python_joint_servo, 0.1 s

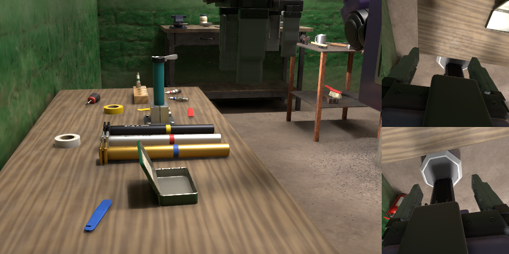R joints 170 26 44 122 -3 -84 78, 338 -103 263, 1 0 -100, 0 -100 0, 94. L joints 163 4 7 92 18 -84 32, 503 223 273, 1 0 -100, 0 -100 0, 94. Torso joints 657. Base. Camera 633 757 353, -12 -95 -28, -99 13 0
right.servo_j([2.961, 0.461, 0.765, 2.135, -0.061, -1.470, 1.361])
right.gripper.move(0.094)
left.servo_j([2.838, 0.078, 0.130, 1.612, 0.306, -1.470, 0.565])
left.gripper.move(0.094)
torso.move(0.657)
base.move(0.000, 0.000, 0.000)

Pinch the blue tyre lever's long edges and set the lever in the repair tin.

right.servo_j([2.949, 0.457, 0.762, 2.125, -0.063, -1.470, 1.356])
left.servo_j([2.823, 0.077, 0.130, 1.597, 0.307, -1.474, 0.565])
base.move(0.036, 0.000, 0.000)
